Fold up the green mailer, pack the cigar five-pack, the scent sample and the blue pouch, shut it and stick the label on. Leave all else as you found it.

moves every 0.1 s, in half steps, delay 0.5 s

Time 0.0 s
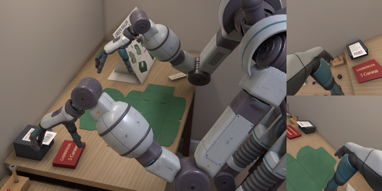C533 R468711636500600500400500499119t521486652i530630654m506630655e573732668 L428713505500600499600500501119t521514652i530370654m506370654e540727477

hold
B496500496
B485500487
B470499474
B456499463
B447500454
B442500450
B442500450
B447500454
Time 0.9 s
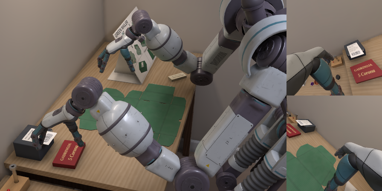C533 R473712640501600500400501502119t521486652i530630654m506630655e577732669 L429715509501600500600499498119t521514652i530370654m506370654e541727479

B455501461
B467500471
B482500484
hold
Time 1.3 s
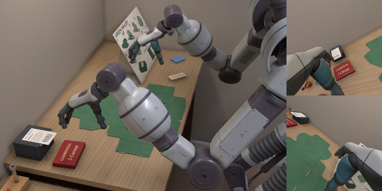C533 R510711660500600500401500516119t521486652i530630654m506630655e613732673 L449713537500600499599500484119t521514652i530370654m506370654e553727490

hold
hold
hold
hold
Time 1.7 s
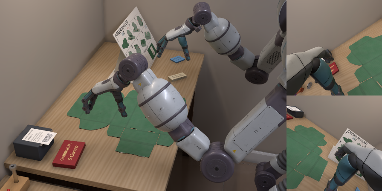C533 R540710670499600500404499526119t521486652i530630654m506630655e647733673 L467712554499600499597501474119t521514652i530370654m506370654e565727498

hold
hold
hold
hold
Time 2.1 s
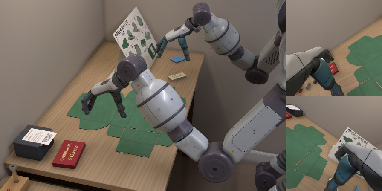C533 R538711670500600500404500527119t521486652i530630654m506630655e649732672 L465714555500600499597500474119t521514652i530370654m506370654e566727498

hold
Lm500501500
Li498500500m500515501
Li495500500m500553484
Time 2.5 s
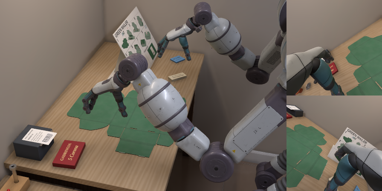C533 R539711670500600500404500527119t521486652i530630654m506630655e649732672 L465713555500600499596500474119t521514652i530370654m506370654e566727498

Li493500499m502569455
Li494500499m503552446
Lm502521462
Lm501505484
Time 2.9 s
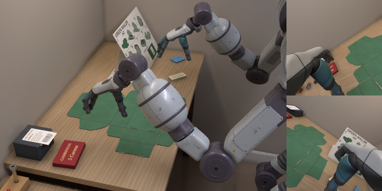C533 R540711670500600500404500527119t521486652i530630654m506630655e649732672 L466713555500600499596500474119t521514652i530370654m506371655e566727498

Lm500502492
Lm500500494
hold
Rm500499500
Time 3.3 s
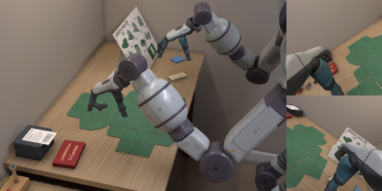C533 R539711670500600500404500527119t521486652i530630654m506630655e649732672 L466713555500600499596500474086t521514652i522371653m508443606e566727498

Ri498500500m500485501
Ri495500500m500447484
Ri493500499m502431455
Ri494500499m503448446
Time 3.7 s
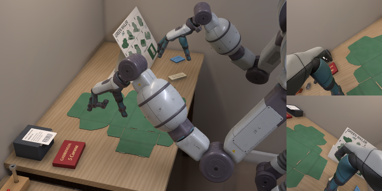C533 R539711670500600500404500527119t521486652i530630654m506630655e649732672 L465713555500600499596500474085t521514652i522371653m508446593e566727498

Rm502479462
Rm501495484
Rm500498492
Rm500500494
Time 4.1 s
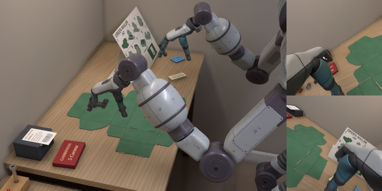C533 R539711670500600500404500527103t521486652i526629653m505590647e649732672 L466713555500600499596500474085t521514652i522371653m508445593e566727498

Rm500500496
hold
Le490488466
Le479474434
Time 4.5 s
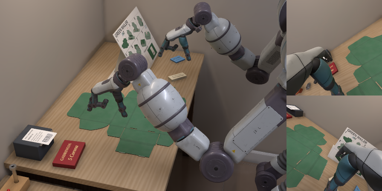C533 R539711670500600500404500527085t521486652i522629653m508555598e649732672 L466713555500600499596500474085t521514652i522371653m508445593e566727498

Le476468426
L499498497e477464429
Le476460430
Le477458433
